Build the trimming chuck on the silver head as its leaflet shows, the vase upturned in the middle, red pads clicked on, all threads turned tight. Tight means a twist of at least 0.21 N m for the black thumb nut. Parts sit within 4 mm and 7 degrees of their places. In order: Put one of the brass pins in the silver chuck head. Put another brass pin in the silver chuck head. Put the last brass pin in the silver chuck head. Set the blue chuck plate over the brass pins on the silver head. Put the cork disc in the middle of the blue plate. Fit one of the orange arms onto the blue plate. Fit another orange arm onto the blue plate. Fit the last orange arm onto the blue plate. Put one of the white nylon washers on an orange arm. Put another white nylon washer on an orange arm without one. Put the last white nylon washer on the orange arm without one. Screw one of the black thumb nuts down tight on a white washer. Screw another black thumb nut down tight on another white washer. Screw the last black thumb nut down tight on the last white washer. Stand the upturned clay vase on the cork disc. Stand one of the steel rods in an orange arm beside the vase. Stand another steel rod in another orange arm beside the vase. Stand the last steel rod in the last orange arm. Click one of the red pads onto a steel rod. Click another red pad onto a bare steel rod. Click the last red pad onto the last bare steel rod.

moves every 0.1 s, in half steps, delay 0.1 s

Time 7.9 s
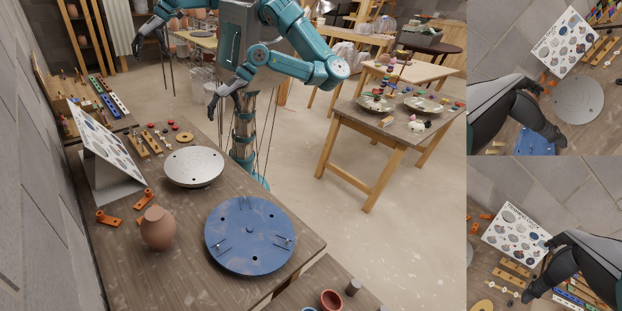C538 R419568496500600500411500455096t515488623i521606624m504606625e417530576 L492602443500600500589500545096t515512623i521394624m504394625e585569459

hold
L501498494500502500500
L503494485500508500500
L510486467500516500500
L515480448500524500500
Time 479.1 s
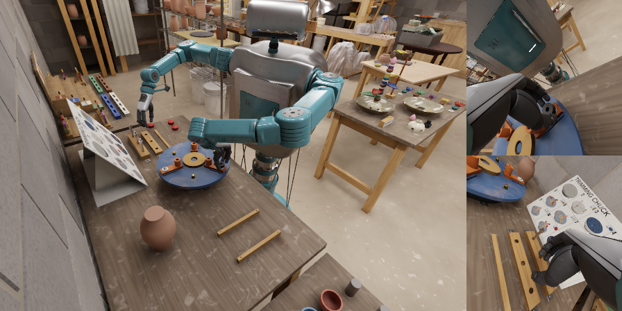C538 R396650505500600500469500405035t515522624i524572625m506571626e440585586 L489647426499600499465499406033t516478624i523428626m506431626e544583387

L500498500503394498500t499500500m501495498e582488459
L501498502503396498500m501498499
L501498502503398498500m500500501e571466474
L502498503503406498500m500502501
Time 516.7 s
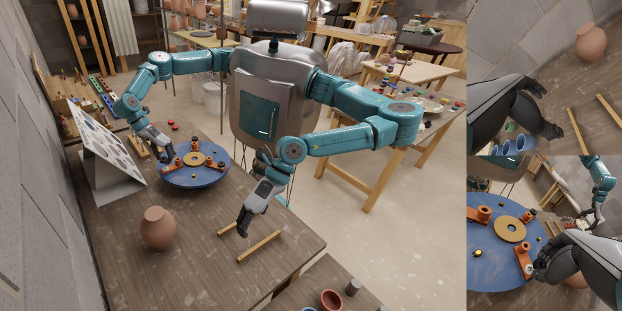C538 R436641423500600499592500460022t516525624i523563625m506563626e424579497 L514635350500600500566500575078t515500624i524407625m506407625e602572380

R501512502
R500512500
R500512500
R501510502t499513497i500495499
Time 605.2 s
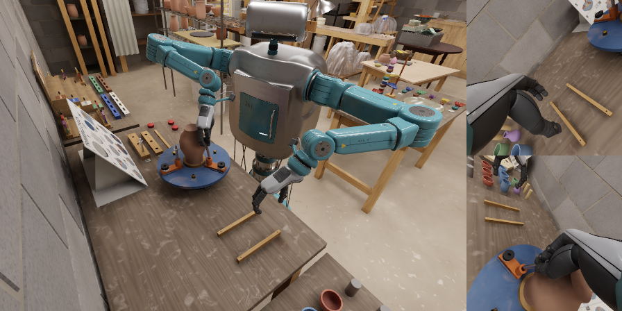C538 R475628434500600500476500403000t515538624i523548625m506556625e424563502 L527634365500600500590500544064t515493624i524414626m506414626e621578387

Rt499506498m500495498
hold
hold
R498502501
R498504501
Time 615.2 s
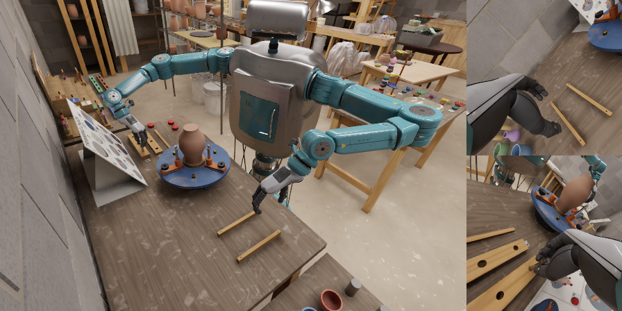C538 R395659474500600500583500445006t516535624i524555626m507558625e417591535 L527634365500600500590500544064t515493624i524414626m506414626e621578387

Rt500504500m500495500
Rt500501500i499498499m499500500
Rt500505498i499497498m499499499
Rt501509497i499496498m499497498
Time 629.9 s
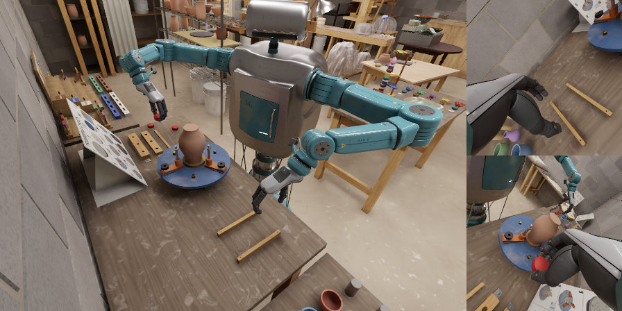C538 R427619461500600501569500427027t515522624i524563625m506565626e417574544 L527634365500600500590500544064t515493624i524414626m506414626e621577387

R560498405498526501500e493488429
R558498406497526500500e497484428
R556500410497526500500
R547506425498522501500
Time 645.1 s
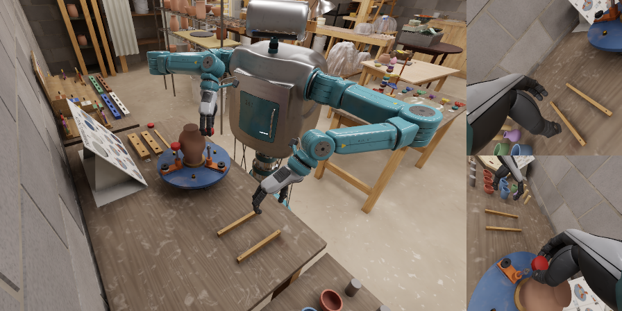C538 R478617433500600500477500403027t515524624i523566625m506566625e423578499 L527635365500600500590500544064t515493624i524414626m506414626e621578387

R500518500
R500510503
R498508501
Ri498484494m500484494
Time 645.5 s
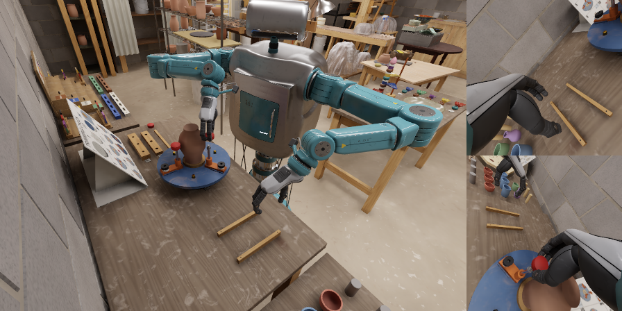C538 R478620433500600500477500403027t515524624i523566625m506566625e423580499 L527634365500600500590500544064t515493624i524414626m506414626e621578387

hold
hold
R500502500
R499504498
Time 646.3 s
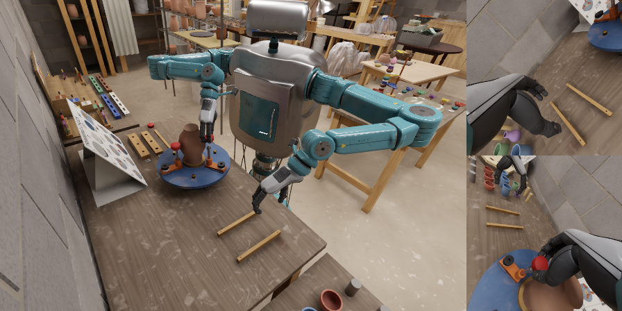C538 R478622433500600500477500403027t514524624i523566625m506567626e423581499 L527634365500600500590500544064t515493624i524414626m506414626e621578387

R499512498
R499510498
R499512498
R500512500
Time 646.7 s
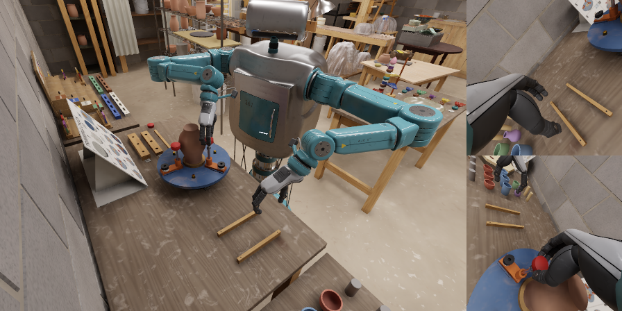C538 R477625433500600500477500403027t514524624i523566625m506567626e423583499 L527634365500600500590500544064t515493624i524414626m506414626e621578387

R500512500t504533488
R500510500
R500512500
R500512500
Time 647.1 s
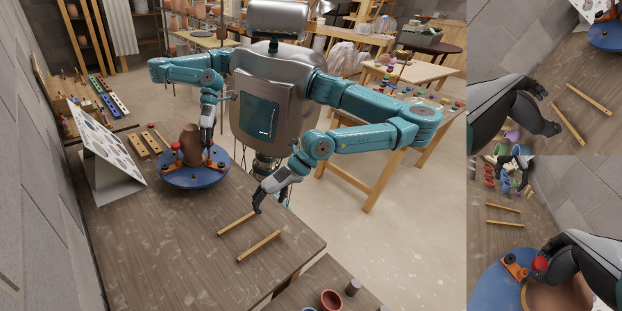C538 R477627433500600500477500403027t514524624i523566625m506567626e423584500 L527634365500600500590500544064t515493624i524414626m506414626e621578387

R500512500
R500510500
R500510500
R500510500
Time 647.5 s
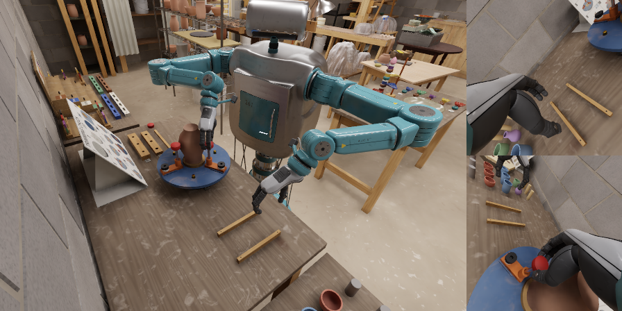C538 R477629432500600499477499403027t514524624i523566625m506567626e423585500 L527634365500600500590500544064t515493624i524414626m506414626e621578387

R500514503
R500518503
R500520503
R500524500
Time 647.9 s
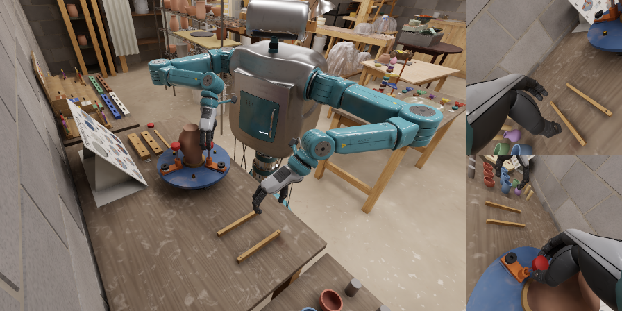C538 R477630432500600499477499403027t514524624i523565625m506566625e423586500 L527634366500600500590500544064t515493624i524414626m506414626e621578387

R500526500
R499500498500500500500
R500500503502500499500
hold
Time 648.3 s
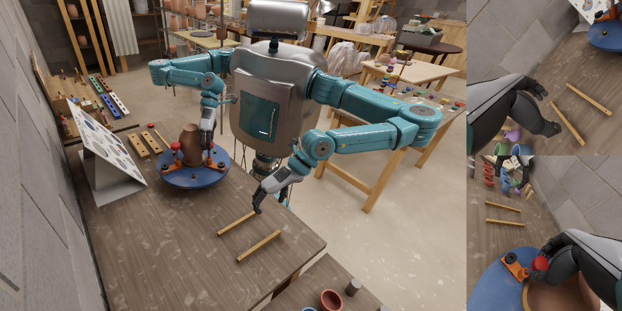C538 R477629432500600499477499403027t514524624i523565625m506566625e423586500 L527635365500600500590500544064t515493624i524414626m506414626e621578387

Rm500483493
hold
R500502500
R500500500500500500500
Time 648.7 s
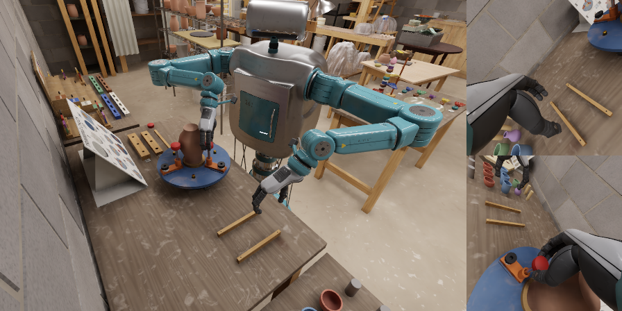C538 R477629432500600499476499403027t514524624i523565625m507566625e423586500 L527634365500600500590500544064t515493624i524414626m506414626e621578387

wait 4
Rt502517496i499492498m499491497
R501502502502500499500t501500500i500499500m500499500
Rt500499500i500501500m500501500
Rt500499500i500502500m500502500
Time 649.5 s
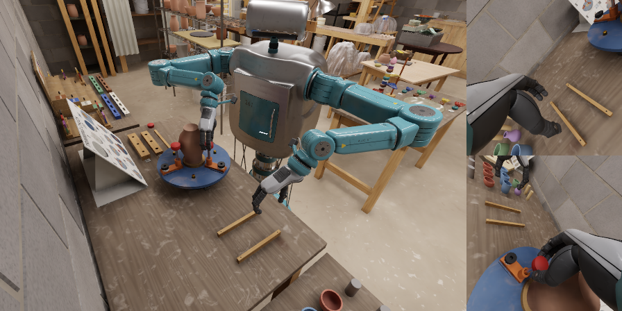C538 R477629432500600499476499403030t515521624i524566625m507567625e423586500 L527634365500600500590500544064t515493624i524414626m506414626e621578387

Rt500499500i500502500m500502500
Rt500498500i500503500m500503500
Rt500493500i500509500m500510500
Ri500509500
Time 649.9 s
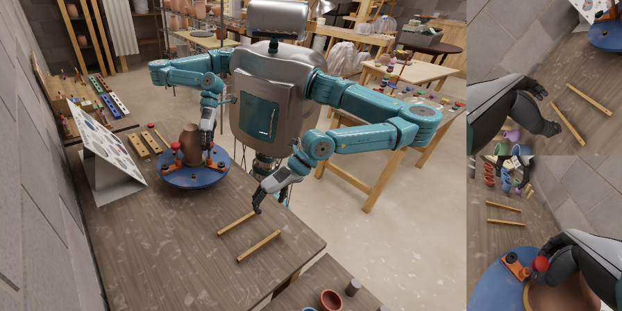C538 R477630432500600499476500403038t515518624i524571625m507572626e423586500 L527634365500600500590500544064t515493624i524414626m506414626e621578387

Rt500496500i500507500
hold
Rt501501500
hold
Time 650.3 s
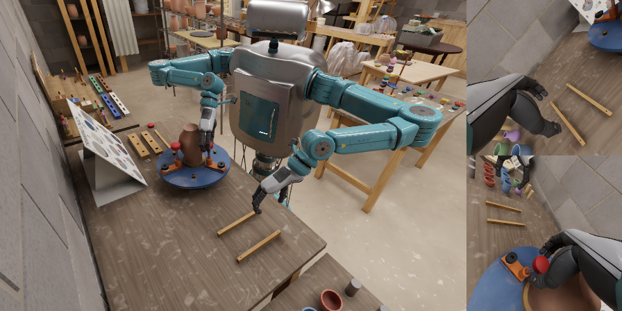C538 R477630432500600499476500403048t515515624i524578625m507579626e423586500 L527634365500600500590500544064t515493624i524414626m506414626e621578387

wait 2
R500494500t500495500i500506500m500505500
R500484500t500493500i500508500m500507500
R500464500i500506500
R498446501501498502500
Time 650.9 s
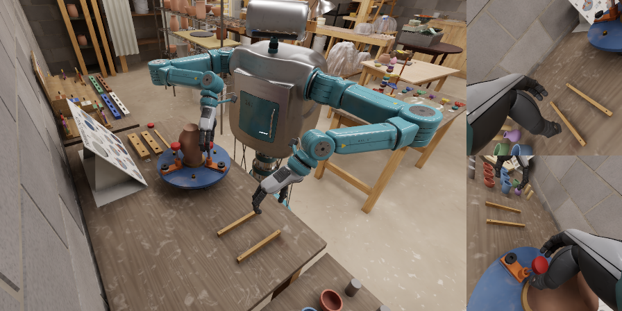C538 R477627433501600499476500403058t515511624i524584625m507584626e423584500 L527634365500600500590500544064t515493624i524414626m506414626e621578387

R498426504
R493416508500496500500
R482424522500490500500
R464444538500482500500
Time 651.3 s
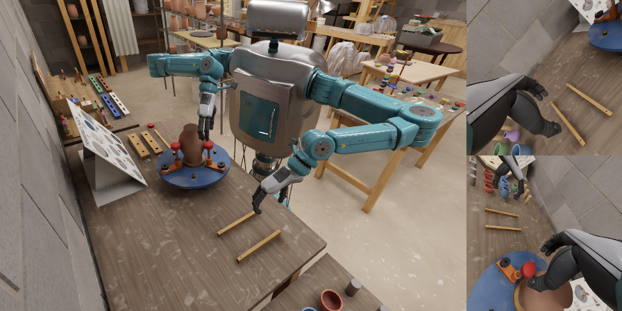C538 R476612434500600499479499402061t515509624i524585625m507585626e422576502 L527634365500600500590500544064t515493624i524414626m506414626e621578387

R449470558502472499500
R437490572502466499500e469510629
R431502580500462500500
R427506582500462500500
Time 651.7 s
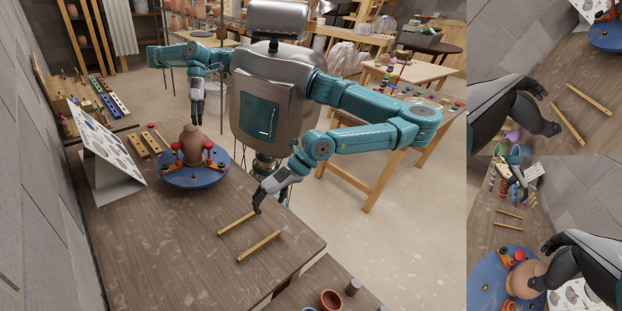C538 R465606447500600500500500400061t515509624i524585625m507585626e416577527 L527634365500600500590500544064t515493624i524414626m506414626e621578387

R427506582502460499500
R427506582503460500500
R427506582501460502500
R427508582500460500500
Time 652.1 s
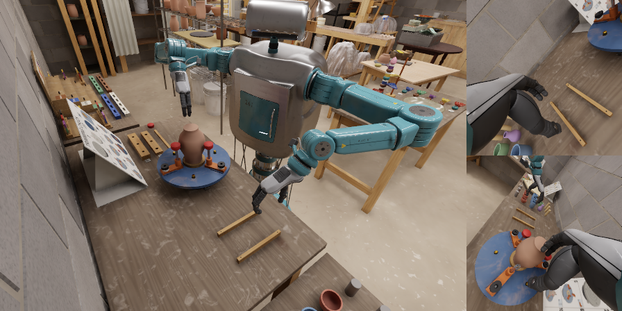C538 R450607464500600500528500404061t515509624i524585625m507585626e420580555 L527634365500600500590500544064t515493624i524414626m506414626e621578387

R426510581502460499500
R426512581503462500500
R429522578503462500500
R431534577501462502500
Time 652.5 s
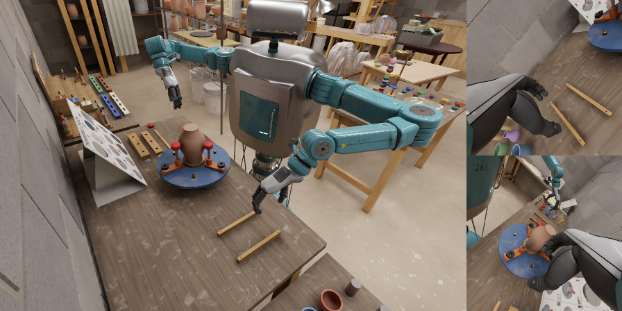C538 R435609482500600499554499416061t515509624i524585625m507585626e427580570 L527634365500600500590500544064t515493624i524414626m506414626e621578387

R434548575501464502500
R436558573503466500500
R437566572503466500500
R439566571503466500500
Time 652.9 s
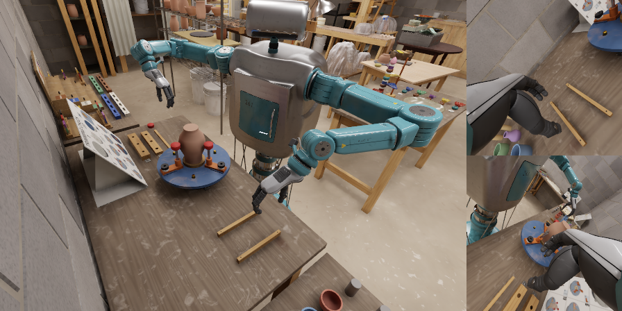C538 R421620497501600499573499432061t515509624i524585625m507585626e430579575 L527634365500600500590500544064t515493624i524414626m506414626e621578387

R439566571503466500500
R438566569501464502500
R438568569502464503500
R438568569502466503500
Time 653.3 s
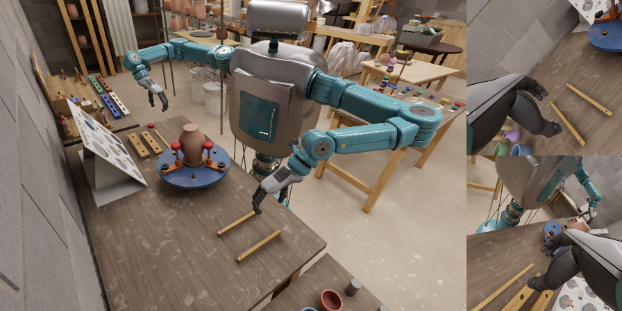C538 R408633512501600499588499452061t515509624i524585625m507585626e429582574 L527634365500600500590500544064t515493624i524414626m506414626e621578387

R440568570503466500500
R440568570503466500500
R439568568504466502500e479522460
R442566566502468503500
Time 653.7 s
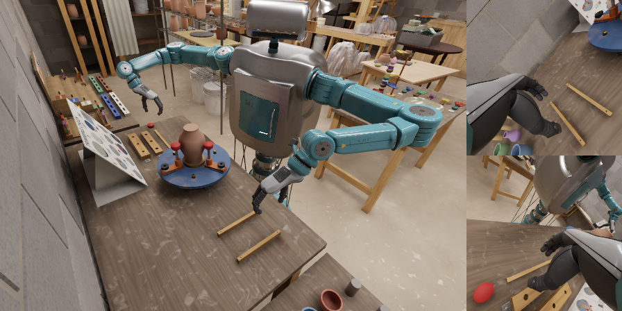C538 R395647527501600499597499474061t515509624i524585625m507585626e425586567 L527634365500600500590500544064t515493624i524414626m506414626e621578387

R451558554502472503500
R464552541503478500500
R477536523503486500500
R487520510
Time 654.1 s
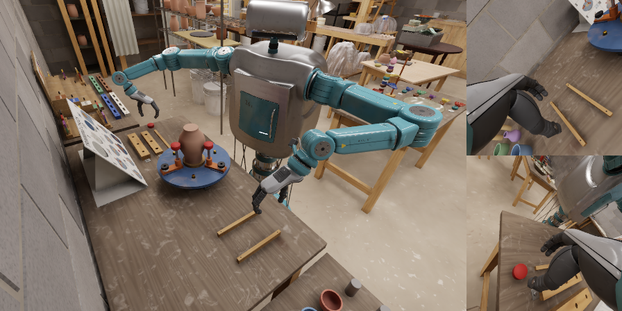C538 R386658538501600499600499492061t515509624i524585625m507585626e422591559 L527634365500600500590500544064t515493624i524414626m506414626e621578387

R495512504
R498508501501498502500
hold
R500502500
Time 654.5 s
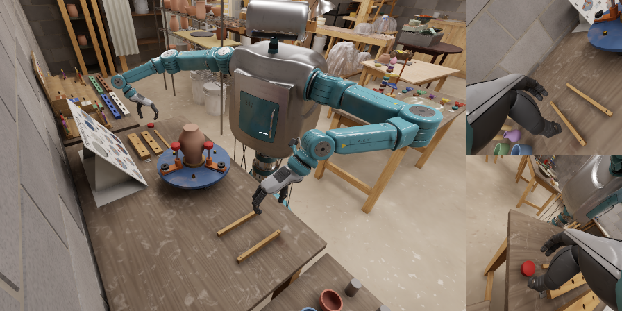C538 R385661539500600500600500494061t515509624i524585625m507585626e422592558 L527634365500600500590500544064t515493624i524414626m506414626e621578387

hold
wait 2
R500506500t500506500i500494500m500495500
R502516503
R504530505t500506500i500495500m500495500
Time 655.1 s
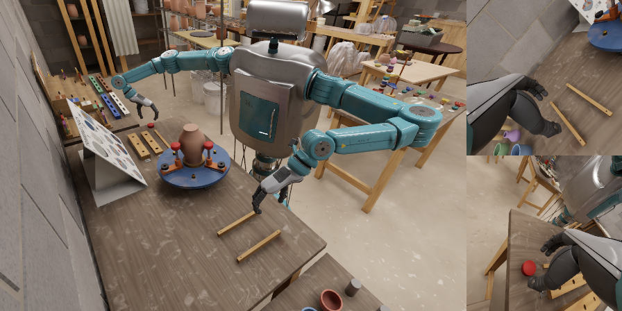C538 R385662539500600500600500494056t515511624i524582625m507583626e422593558 L527634365500600500590500544064t515493624i524414626m506414626e621578387

R504538505t500504500i500495500m500495500
R502540503t500504500i500495500m500494500
R501538502t500504500i500495500m500494500
R500530500t500504500i500495500m500494500
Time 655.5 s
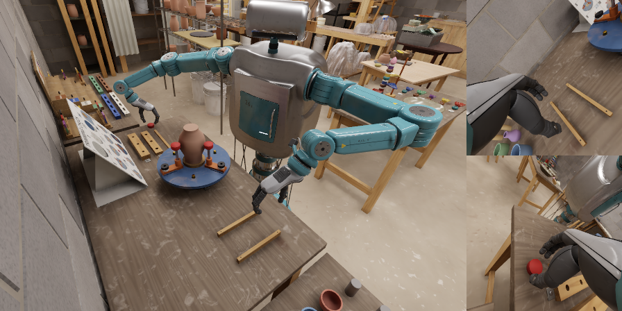C538 R386670540500600500600500494044t515517624i524575625m507576626e422596556 L527634365500600500590500544064t515493624i524414626m506414626e621578387

R500518500t500504500i500496500m500494500
R500508500t500504500i500496500m500494500
Rt500504500i500496500m500494500
Rt500505500i500496500m500494500
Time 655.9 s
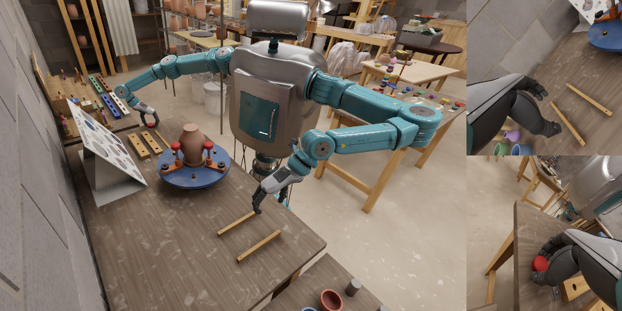C538 R386673540500600500600500494034t515521625i524570625m507569626e422598555 L527634365500600500590500544064t515493624i524414626m506414626e621578387

Rt500500499i500496500m500500499
Rt500499500i500496500
Rt500503499i500501500m500497499
Rt501516497i499496499m499491498
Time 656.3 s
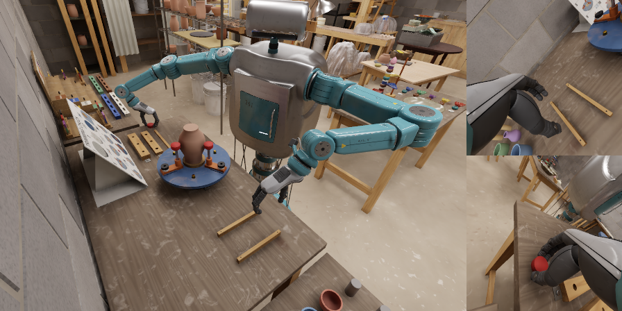C538 R386673540500600500600500494032t515520624i524566625m507568625e422598555 L527634365500600500590500544064t515493624i524414626m506414626e621578387

Rt502526493i499491497m499487496
R500498500t502526493i499489497m499487495
R503490498i499489497m500486495
R507480492t501525493i498489497
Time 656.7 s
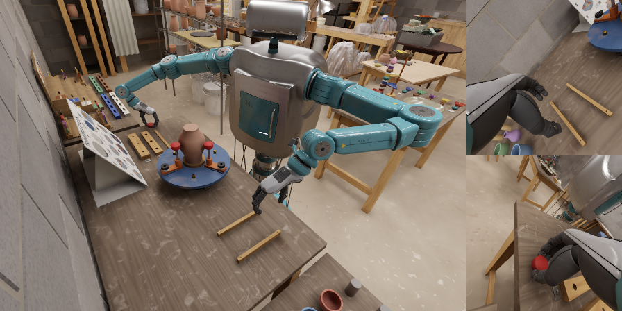C538 R386673540500600500600500494027t516524624i524566625m506567625e422597555 L527634365500600500590500544064t515493624i524414626m506414626e621578387

R517466479500498500500
R530456467500496500500
R546450449500494500500m499486494
R559450436499492498500t502529490i498487496m499484493
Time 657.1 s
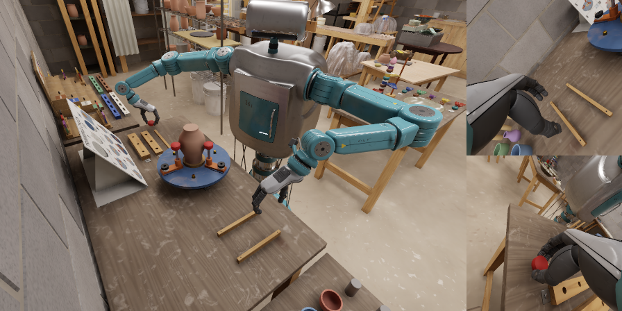C538 R390665535499600501600501496027t516524624i524566625m507567626e424592562 L527634365500600500590500544064t515493624i524414626m506414626e621578387

R566450428499492498500t502532488i498485495m499482492
R569452426499492498500t502533488
R569454423499490498500
R569454423499490498500t502532488
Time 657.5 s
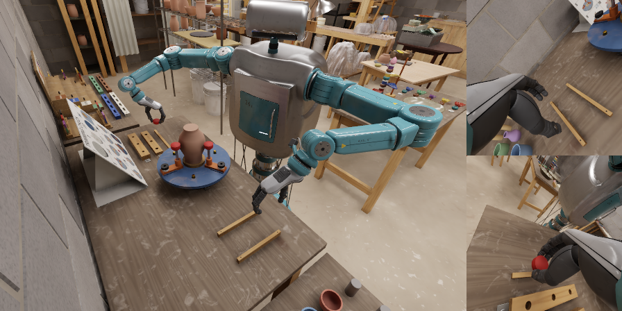C538 R404655520499600500600501502027t516525624i524566625m506567625e424589565 L527634365500600500590500544064t515493624i524414626m506414626e621578387

R569454423499490498500e490494480
R569454423500492497500
R567454424500492497500
R567454424499490498500
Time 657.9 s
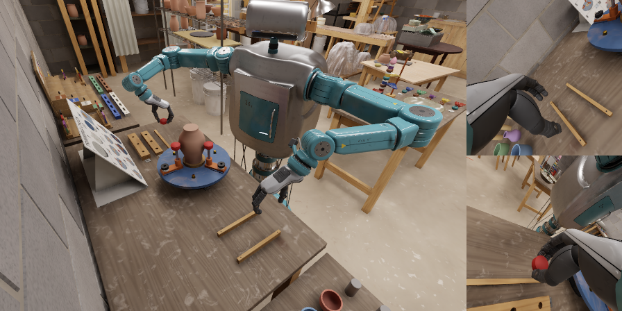C538 R419645503499600501600501509027t516525624i524566625m506567625e422588559 L527634365500600500590500544064t515493624i524414626m506414626e621578387

R569454423499490498500
R569454423499492498500
R569454426499492498500
R569454426499490498500e486496424
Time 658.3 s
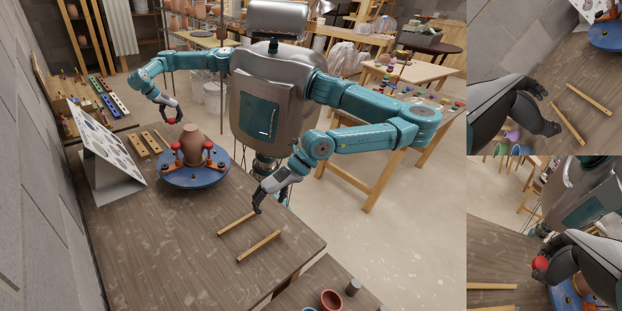C538 R433635487499600500599501516027t516525624i524566625m506567625e418590546 L527634365500600500590500544064t515493624i524414626m506414626e621578387

R569456426500490497500e489492415
R567456424499492498500
R566458425500492500500
R564460429500492500500
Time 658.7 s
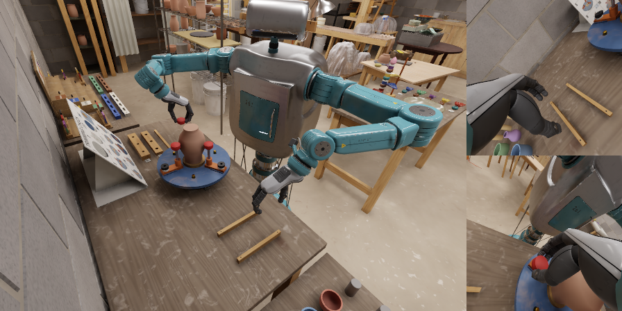C538 R448626471500600500597500523027t516525624i524566625m506567625e417588528 L527635365500600500590500544064t515493624i524414626m506414626e621578387

R554470440499492498500
R541484455499494498500
R525496473
R510502487
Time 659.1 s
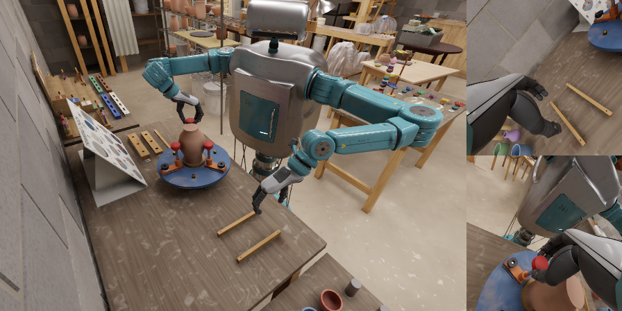C538 R458620460500600501596500528027t516525624i524566625m506567625e418588514 L527634365500600500590500544064t515493624i524414626m506414626e621578387

R503504495
hold
hold
hold
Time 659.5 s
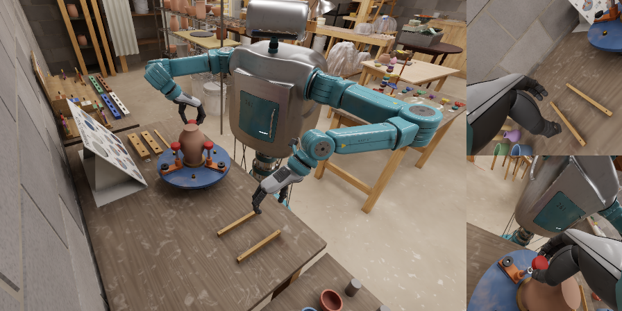C538 R459621459500600500596500528027t516525624i524566625m506567625e419588514 L527634365500600500590500544064t515493624i524414626m506414626e621578387

hold
R500504500
R500506500
R499510498e498494501
R500510497e500496500
R500510497 L500500500
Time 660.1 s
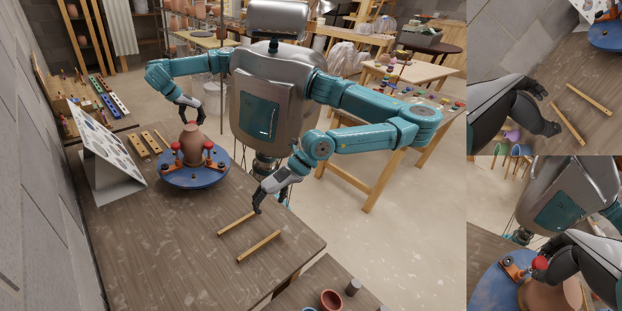C538 R459622459500600500596500528027t516525624i524566625m506567625e418588514 L527635365500600500590500544064t515493624i524414626m506414626e621578387

R500510497
R499512498
R500512500
R500512500
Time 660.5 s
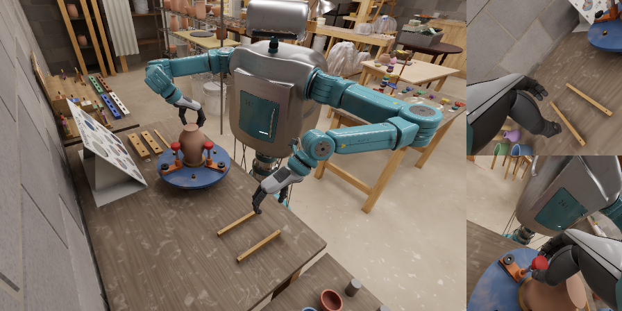C538 R459625458500600500596500528027t516525624i524566625m506567625e419589514 L527635365500600500590500544064t515493624i524414626m506414626e621578387

R500510500
R500510500
R500512500
R500512500
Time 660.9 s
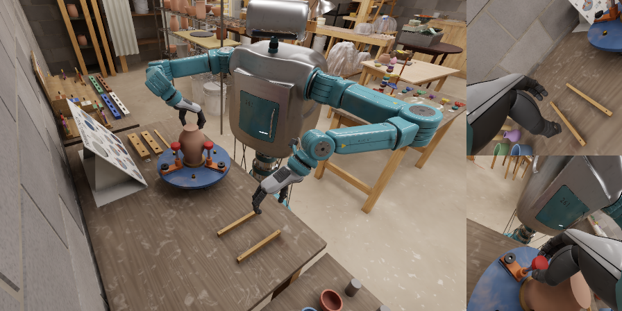C538 R459627458500600500596500528027t516525624i524566625m506567625e419590514 L527635365500600500590500544064t515493624i524414626m506414626e621578387

R500510500
R500510500
R500510500
R500510500
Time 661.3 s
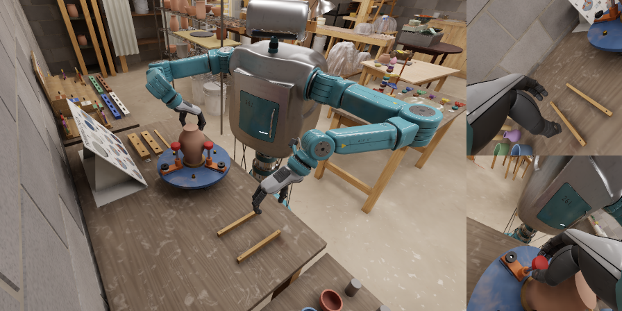C538 R459629458500600500596500528027t516525624i524566625m506567625e419591514 L527634365500600500590500544064t515493624i524414626m506414626e621577387

R498514501
R498516501
R498520501
R497522500
